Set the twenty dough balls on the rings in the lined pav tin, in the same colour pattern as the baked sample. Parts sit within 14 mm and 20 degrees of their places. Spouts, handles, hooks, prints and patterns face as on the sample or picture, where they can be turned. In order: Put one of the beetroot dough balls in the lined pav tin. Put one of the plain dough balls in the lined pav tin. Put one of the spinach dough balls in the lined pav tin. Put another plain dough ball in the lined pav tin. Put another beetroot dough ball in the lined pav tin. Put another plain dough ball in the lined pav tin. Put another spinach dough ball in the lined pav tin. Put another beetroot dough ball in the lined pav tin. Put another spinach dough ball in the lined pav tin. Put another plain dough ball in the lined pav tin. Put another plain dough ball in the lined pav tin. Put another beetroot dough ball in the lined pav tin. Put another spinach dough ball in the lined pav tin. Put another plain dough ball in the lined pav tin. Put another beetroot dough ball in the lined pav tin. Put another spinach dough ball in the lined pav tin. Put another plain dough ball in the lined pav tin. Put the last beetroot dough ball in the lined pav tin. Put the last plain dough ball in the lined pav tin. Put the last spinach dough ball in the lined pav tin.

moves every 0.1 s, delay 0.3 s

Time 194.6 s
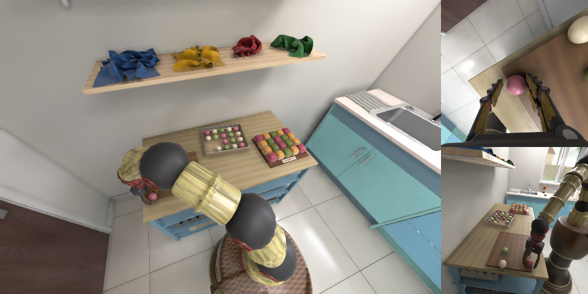C550 R402709331500600500515500599056e473570295

R501498500500500500497
hold
hold
hold
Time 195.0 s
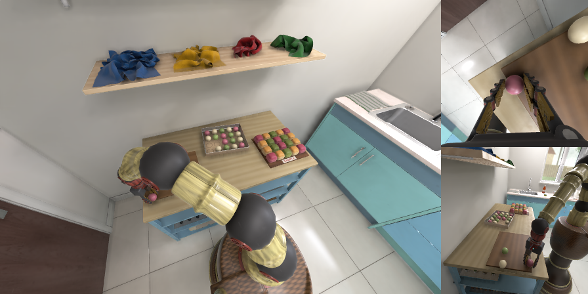C550 R402709331500600500515500599045e473570295

hold
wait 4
R501490499
R502481500
R504472503501501501500
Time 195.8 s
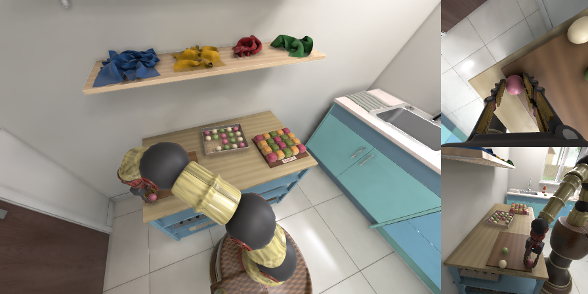C550 R402709331500600500515500599043e472570296

R509469508
R520475520500503500500
R530485532499504499500
R535493539499504500500
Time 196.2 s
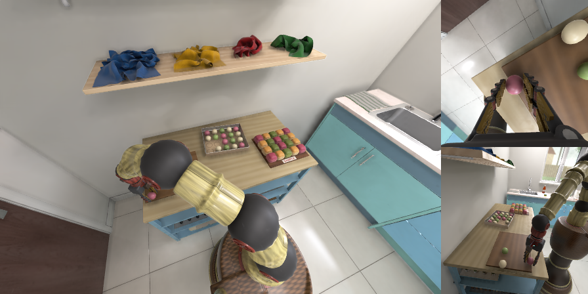C550 R403702331500600500516500599043e476566294

R536496539500504500500
R536498537501504500500
R535497537501504500500
R536498537501504499500
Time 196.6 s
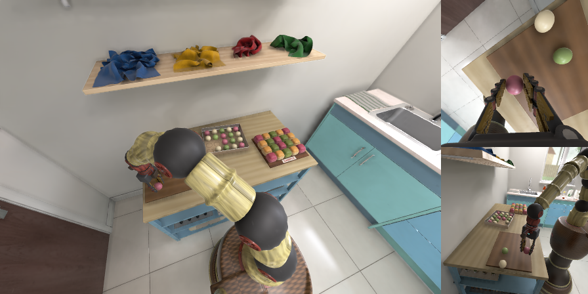C550 R413695344500600499521501598043e483561299

R536498537500504499500
R535499538500504499500
R535498538501504500500
R535498538501504500500
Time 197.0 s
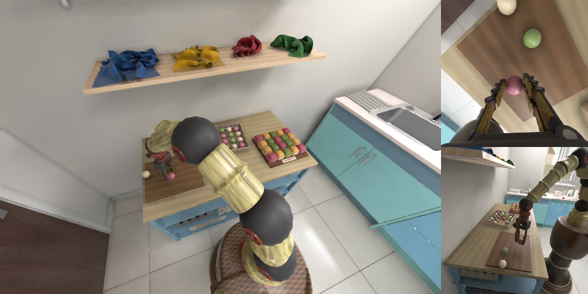C550 R428695361500600500527500596043e491560307

R536497538501504500500
R536498538501504499500
R535498537501505499500
R535499537501505500500
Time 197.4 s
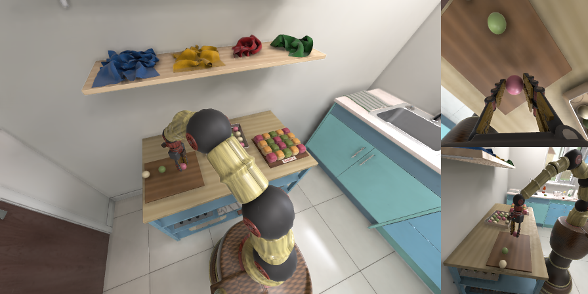C550 R443695377500600499533501594043e497561315

R535498538501504500500
R536499537500504500500
R535499538500504500500
R535501538501504499500
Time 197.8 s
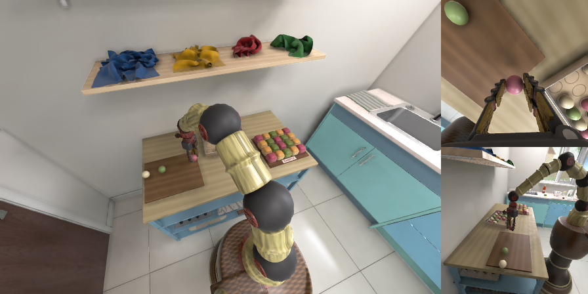C550 R458695394500600500539500592043e504564323

R534503536501504499500
R528507528501503500500
R520509520501503500500
R511507510
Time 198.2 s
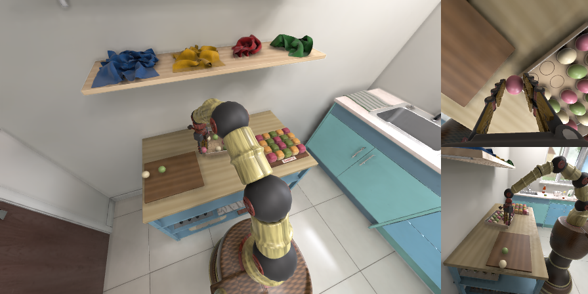C550 R473696411500600499545501589043e510568332

R504503503
R501500499
hold
hold
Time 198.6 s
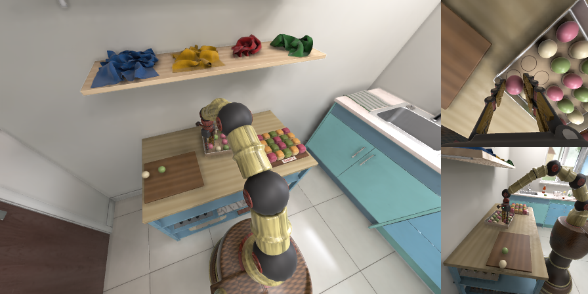C550 R482700421500600499549501587043e514574338

hold
R499507500
R498515500
R499519499
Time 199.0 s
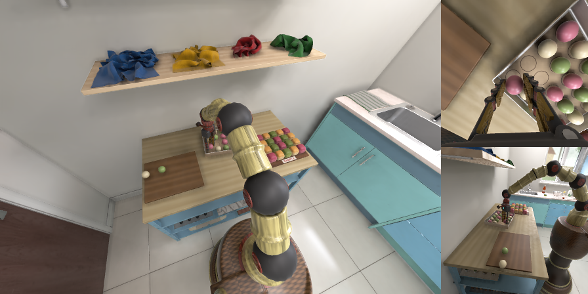C550 R482700421500600500549500587043e514574338

R500517499
R501511499
R502505499500500500508
hold
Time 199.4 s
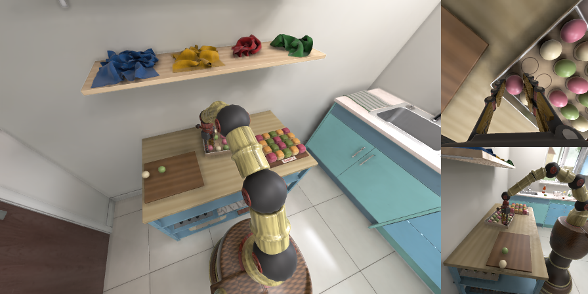C550 R481706421500600500548500587043e513577340

hold
hold
hold
hold
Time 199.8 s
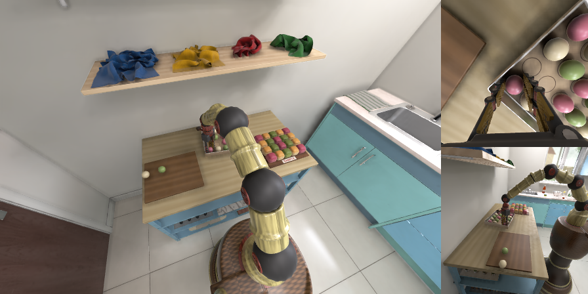C550 R481710421501600500548500587043e512580341

hold
hold
hold
hold
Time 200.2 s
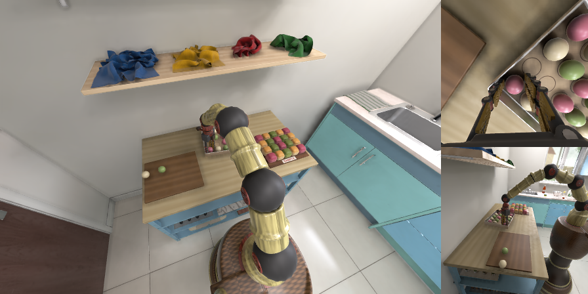C550 R481710421501600500548500587051e512580341

R501490499
R500481499
R497471498
R491468494500499500505
R476473486500498500500
R462483478500497500500
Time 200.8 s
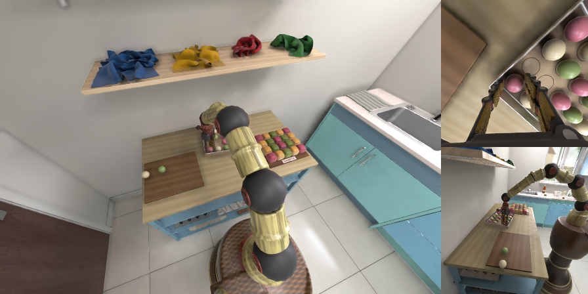C550 R481707421500600500548500587051e512577340

R454491475500497500500
R453495475500497500500
R455497474500497501500
R456498474500497501500
